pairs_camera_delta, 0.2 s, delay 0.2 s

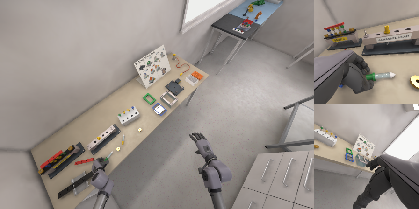R 255 269 717, -9 15 98, -25 -96 12, 96, tips 15 -12 123, 26 105 124, 5 106 125, -16 106 122, -40 102 103. L -415 445 831, 12 19 97, 96 24 -17, 26, tips 15 -26 124, 22 -68 125, 5 -67 125, -11 -39 66, -27 -38 59. Base. Head 0 62. Camera 968, 0 -47 -88

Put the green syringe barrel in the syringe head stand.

R: position x=+0 y=+0 z=+0 rotation rx=+0.1 ry=+0.0 rz=+0.0 thumb thumb_x=+0 thumb_y=+0 thumb_z=+0 | L: position x=+0 y=+3 z=+8 grip=-2 thumb thumb_x=+0 thumb_y=-1 thumb_z=+0 index index_x=+0 index_y=+2 index_z=+0 middle middle_x=+0 middle_y=+2 middle_z=+0 ring ring_x=+0 ring_y=-1 ring_z=+0 little little_x=+0 little_y=+0 little_z=+1 | base forward=+0 left=+0 turn_left=+0.0
